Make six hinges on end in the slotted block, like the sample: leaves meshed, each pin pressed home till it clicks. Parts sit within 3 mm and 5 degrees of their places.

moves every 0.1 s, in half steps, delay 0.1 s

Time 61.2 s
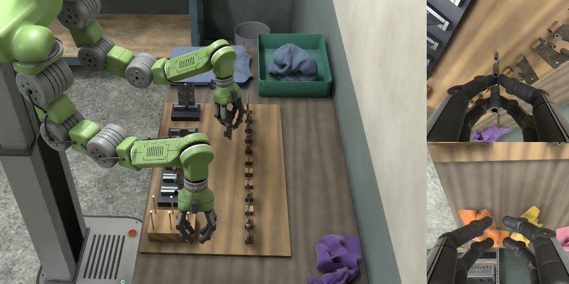C543 R487788473498597474600500496013t518485646i518514647m482515647r482486647e426755526 L512798598514597482576501565000t518506646i518494646m482494646r482504646e437767633

L449508530503438503500
L449508530503438503500
L447510529503440505500
L438512529502442507500
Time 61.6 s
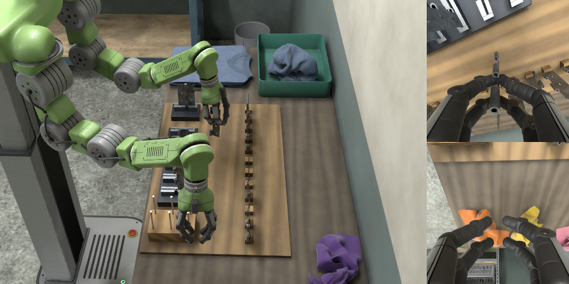C543 R487788473498597474600500496013t518485646i518514647m482515647r482486647e426755526 L501800604519598491540501592000t518506646i518494646m482494646r482504646e426774635

L431516526504446508500
L427520519503460509500
L429522513503476511500
L438520510503490511500
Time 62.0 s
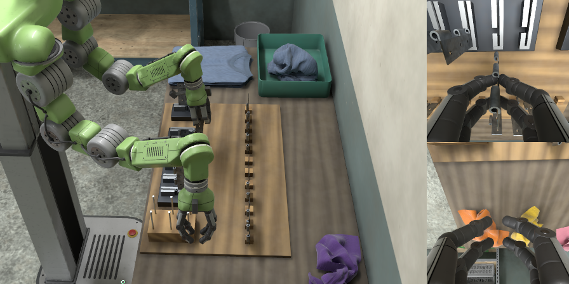C543 R487788473498597474600500496013t518485646i518514647m482515647r482486647e426755526 L487803609516599498507500600000t518506646i518494646m482494646r482504646e416777637

L452516506501498509500
L472510504500500506500
hold
hold
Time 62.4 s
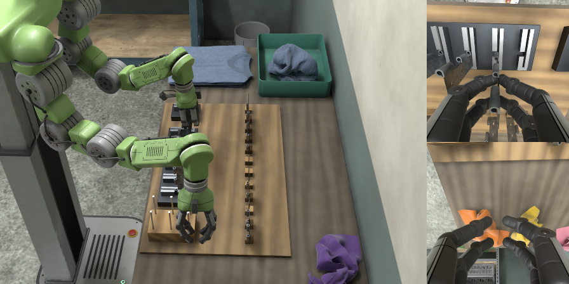C543 R487788473499597474600500496013t518485646i518514647m482515647r482486647e426755526 L479806610511599500504500600000t518506646i518494646m482494646r482504646e409778640

hold
hold
hold
L497504501
L497508501501500503500
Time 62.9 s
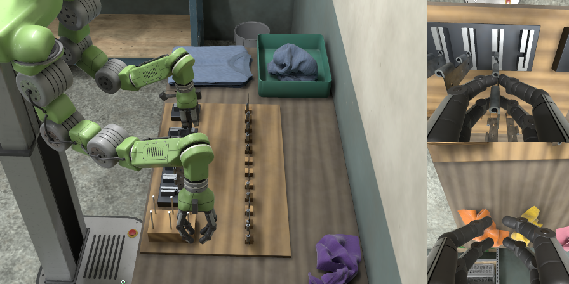C543 R487788473499597474600500496013t518485646i518514647m482515647r482486647e426755526 L479806610510599500504500600000t518506646i518494646m482494646r482504646e409778640

L499510502
L501508503e502500501
L506506502e502498501
L508504502499500497500e504498499
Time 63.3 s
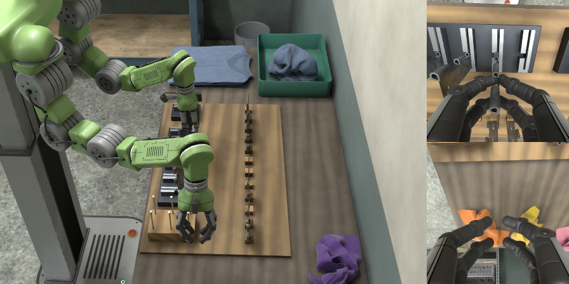C543 R487788473499597474600500496013t518485646i518514647m482515647r482486647e426755526 L479809610509600500504499600000t518506646i518494646m482494646r482504646e410778639

L501506503500500494500e495506503
L493508502501500492500e481512507
Re503498499 L487512502500500487500e472522510
L482514503499500483500
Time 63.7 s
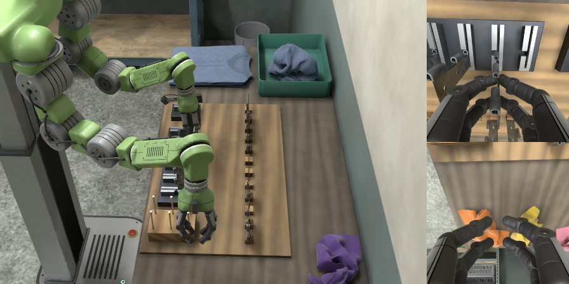C543 R487788473498597474600500496013t518485646i518514647m482515647r482486647e426755526 L480810610513599500504499600000t518506646i518494646m482494646r482504646e408779640

L482512503499500483500
L484510503499500485500
L491508501
L497504501
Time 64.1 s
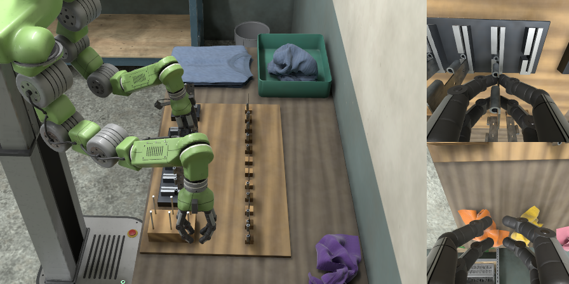C543 R487788473499597474600500496013t518485646i518514647m482515647r482486647e426755526 L477813610525597500504499600000t518506646i518494646m482494646r482504646e399786643

L499500502
hold
hold
hold
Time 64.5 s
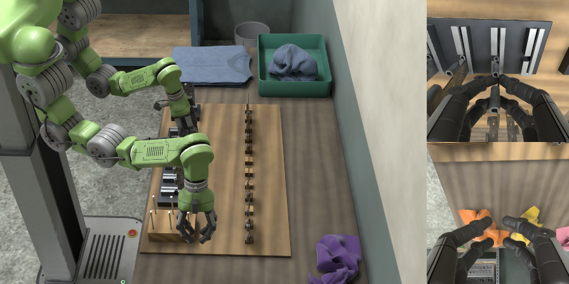C543 R487788473499597474600500496013t518485646i518514647m482515647r482486647e426755526 L477814610525597500504499600000t518506646i518494646m482494646r482504646e399785643

Lt500491496i500512494m500512494r500488494
Lt500501500i500501500m500501500r500499500
Li500499500m500499500r500501500
Lt500502500i500499500m500499500r500501500
Li500498499m500498499r500501499
Lt500502500i500498500m500498500r500502500
L497500501t500506500i500493500m500494500r500507500
Li500494500r500507500
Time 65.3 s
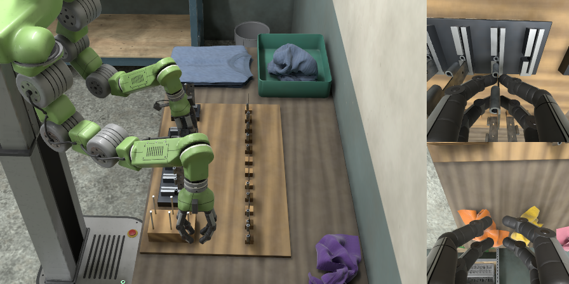C543 R487788473499597474600500496013t518485646i518514647m482515647r482486647e426755526 L477814610525597500504499600003t518510646i518491646m482490646r482508646e399786643

Lr500506500
hold
L499486502
L499462502m500499500
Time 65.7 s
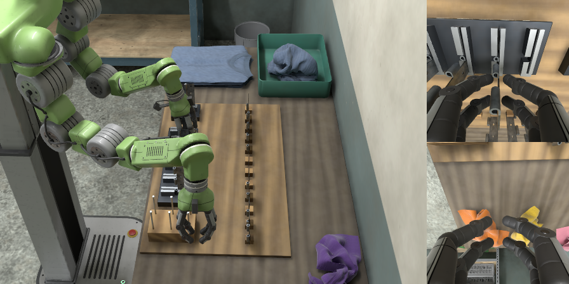C543 R487788473499597474600500496013t518485646i518514647m482515647r482486647e426755526 L477814610525597500504499600013t518515646i518485646m482486646r482514646e399786643

L497440501
L497424501
L507422504500508500500
L523432507500522500500
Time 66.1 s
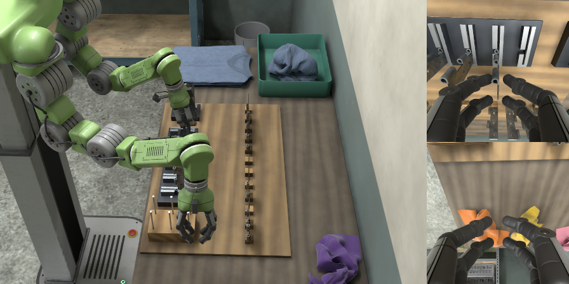C543 R487788473499597474600500496013t518485646i518514647m482515647r482486647e426755526 L477802610525597499504499600013t518515646i518485646m482485646r482515646e402780642

Re502502501 L541454509500536500500e533454496
L558482510500550500500
L565500512500558500500
L569506514498560499500
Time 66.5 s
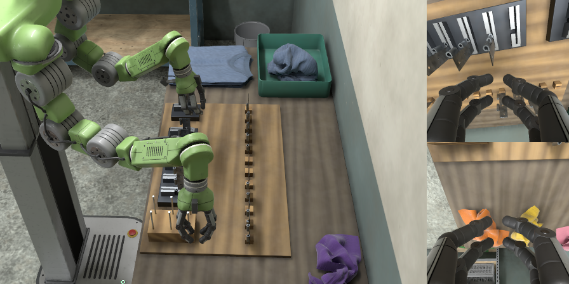C543 R487788473499597474600500496013t518485646i518514647m482515647r482486647e426755526 L487793611523597492535499594013t518515646i518485646m482485646r482515646e412770641

L569504514499560497500
L570504512499560497500
L568506511499560497500
L568506511499560497500
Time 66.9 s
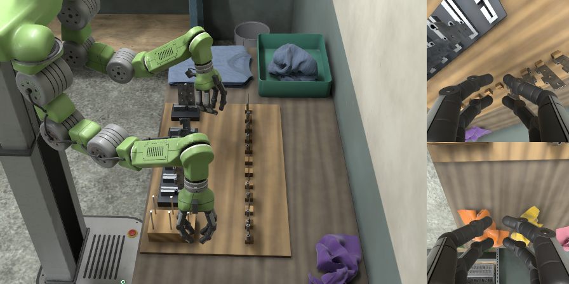C543 R487788473499597474600500496013t518485646i518514647m482515647r482486647e426755526 L502794613517597482572500569013t518515646i518485646m482485646r482515646e425765641

L570506512499560497500
L570504512498560499500
L570504512498558499500
L568504511499558497500
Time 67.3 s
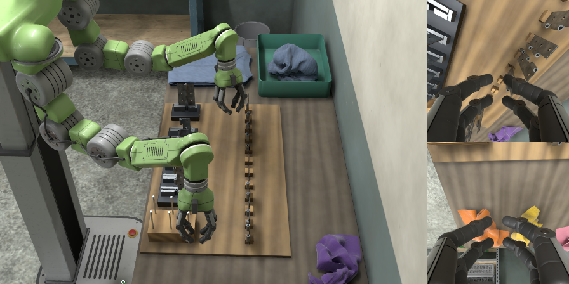C543 R487788473499597474600500496013t518485646i518514647m482515647r482486647e426755526 L515795615508597476593501537013t518515646i518485646m482485646r482515646e438759642

L558504510499550497500
L544502508499538497500
L525502506499524496500
L510500503
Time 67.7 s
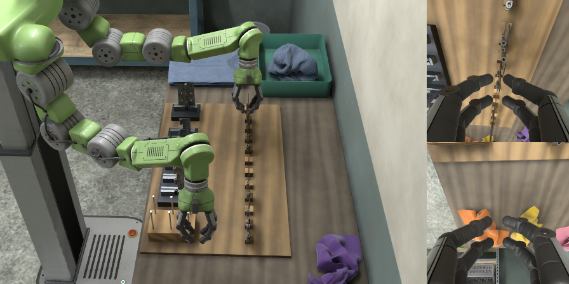C543 R487788473499597474600500496013t518485646i518514647m482515647r482486647e426755526 L528796617499596474600501501013t518515646i518485646m482485646r482515646e452748642

L499500502501502498500
hold
hold
hold
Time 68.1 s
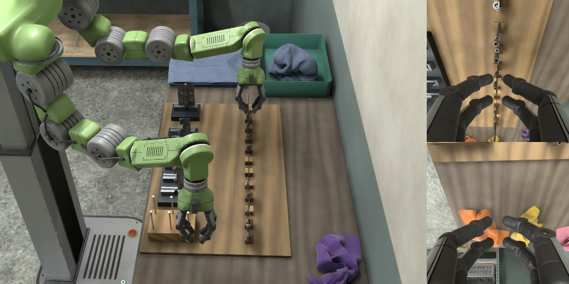C543 R487788473499597474600500496013t518485646i518514647m482515647r482486647e426755526 L530796617499597474600500496013t518515646i518485646m482485646r482515646e454747642

hold
L498500499
hold
hold
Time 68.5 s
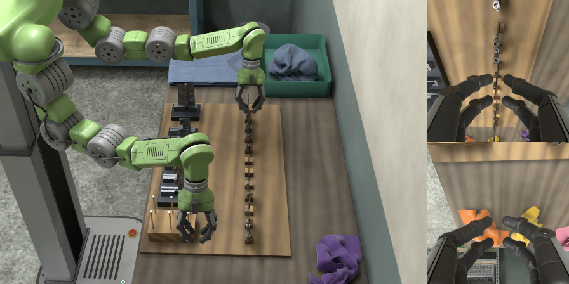C543 R487788473498597474600500496013t518485646i518514647m482515647r482486647e426755526 L530796617499597474600500496013t518515646i518485646m482485646r482515646e454747642

hold
L497528501
L497558501
L497580501
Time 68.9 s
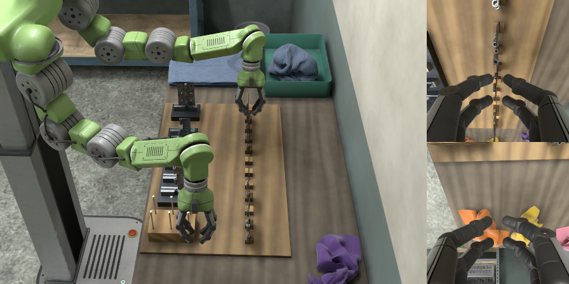C543 R487788473499597474600500496013t518485646i518514647m482515647r482486647e426755526 L530801616499597474600500496013t518515646i518485646m482485646r482515646e454748642

L499584502
L497576501
L497554501
L496526501
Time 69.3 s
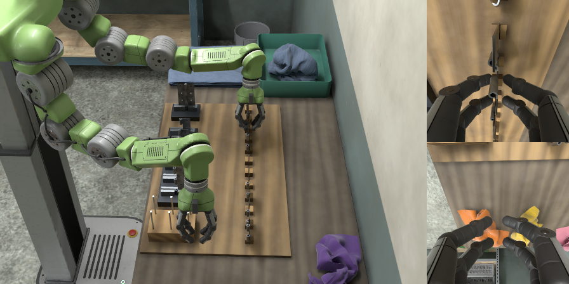C543 R487788473499597474600500496013t518485646i518514647m482515647r482486647e426755526 L530817616499597474600500496013t518515646i518485646m482485646r482515646e454756642

hold
L497498503
hold
hold
hold
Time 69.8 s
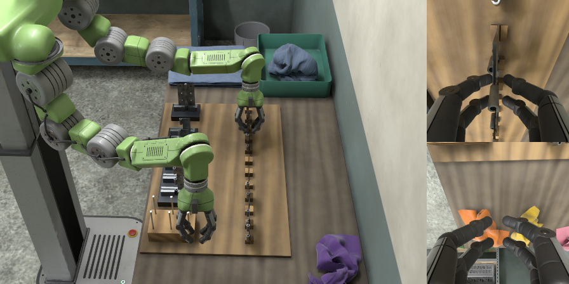C543 R487788473499597474600500496013t518485646i518514647m482515647r482486647e426755526 L530819616499597474600500496013t518515646i518485646m482485646r482515646e453758642

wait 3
Lt500496500i500504500m500504500r500496500
hold
Lt500495500m500504500r500496500
Lt500496500i500504500m500504500r500495500
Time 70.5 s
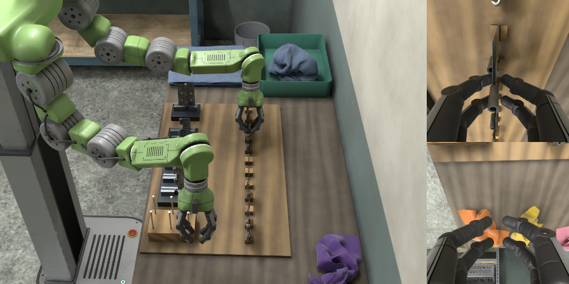C543 R487788473499597474600500496013t518485646i518514647m482515647r482486647e426755526 L530819616499597474600500496006t518510646i518489646m482488646r482511646e453758642

Lt500496500i500504500m500504500
Lt500496500i500504500m500504500r500495500
Lt500496500i500504500m500505500r500496500
Lt500498499i500503499m500503499r500497499
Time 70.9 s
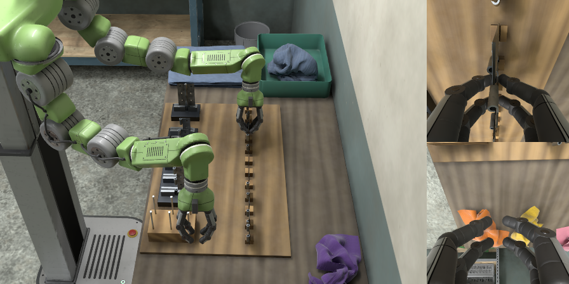C543 R487788473499597474600500496013t518485646i518514647m482515647r482486647e426755526 L530819616499597474600500496000t518507647i518491647m482492647r482507647e453758642

Lt500492496i500513494m500512494r500488494
Lt500486492i500521488m500520488r500480488
Lt500484491i500523487m500522487r500478487
Li500523487r500478487
L497482503m500522488
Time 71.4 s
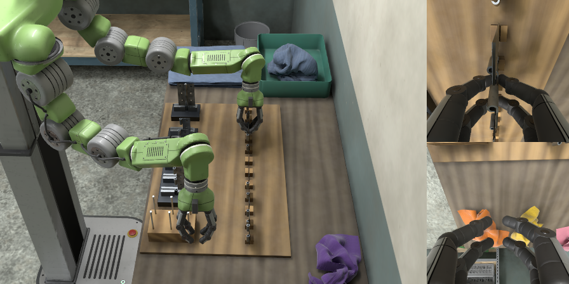C543 R487788473499597474600500496013t518485646i518514647m482515647r482486647e426755526 L530819616499597474600500496000t518505646i518493646m482495645r482505645e453758642

L497458503
L497434501
L496416501
L489414503499490502500
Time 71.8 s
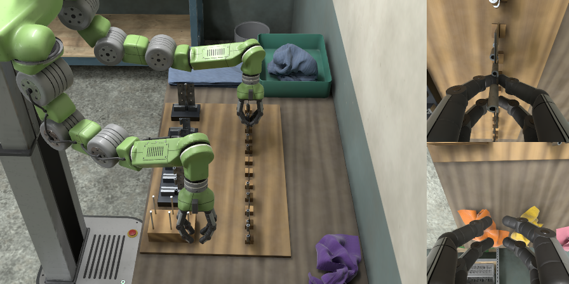C543 R487788473498597474600500496013t518485646i518514647m482515647r482486647e426755526 L530807617500597474600499496000t518505646i518493646m482495645r482505645e453753642

L475430507501472503500
L462456509501456503500
L453482510501446503500
L448500511501442503500
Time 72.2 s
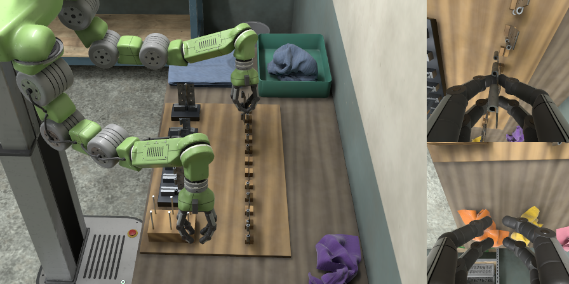C543 R487788473498597474600501496013t518485646i518514647m482515647r482486647e426755526 L523797618506597476597500525000t518505646i518493646m482495645r482505645e445756643

L448508511503440503500
L448510511503438505500
L451508509501440504500
L451508509501440503500
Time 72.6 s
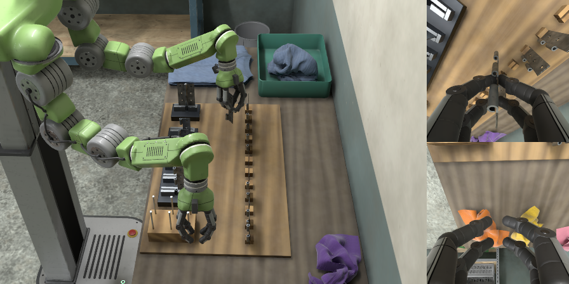C543 R487788473498597474600500496013t518485646i518514647m482515647r482486647e426755526 L513798620514597481576501565000t518505646i518493646m482495645r482505645e433765643

L451508509503440503500
L448508511503440503500
L448508511503440503500
L442512511503440505500
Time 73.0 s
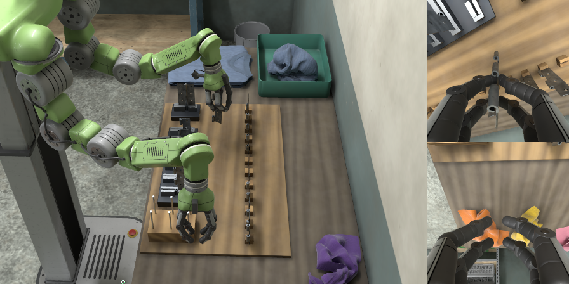C543 R487788473498597474600500496013t518485646i518514647m482515647r482486647e426755526 L504800622519598490545501589000t518505646i518493646m482495645r482505645e424770643

L434514510502442507500
L428518509503454509500
L426520508503470511500
L433520506501484511500
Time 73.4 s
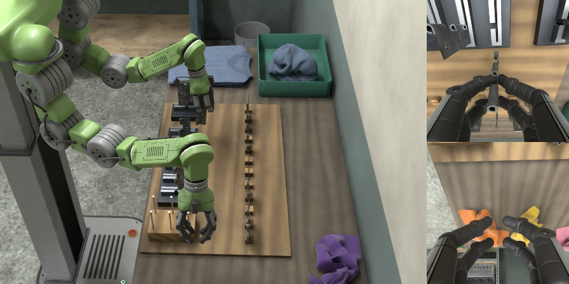C543 R487788473498597474600500496013t518485646i518514647m482515647r482486647e426755526 L490803624517599498509500600000t518505646i518493646m482495645r482505645e413774643

L444518503501494511500
L463512503
L482504503
Le497484501
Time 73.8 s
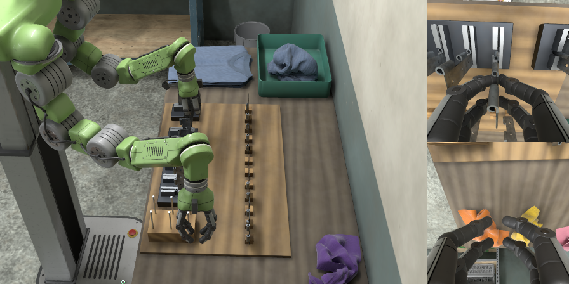C543 R487788473499597474600500496013t518485646i518514647m482515647r482486647e426755526 L480806625512599500504500600000t518505646i518493646m482495645r482505645e405776645

hold
L499500502499500502500
hold
hold
